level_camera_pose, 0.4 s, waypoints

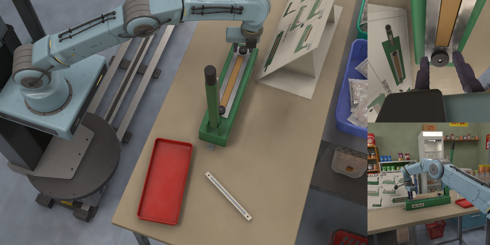R 176 1236 906, 1 100 0, -100 1 6, 37. Base. Camera 1329, -3 89 46, 100 3 0
R544809476501600500400501506037 B500500500

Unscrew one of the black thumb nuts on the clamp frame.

R542809473500600500437500578037
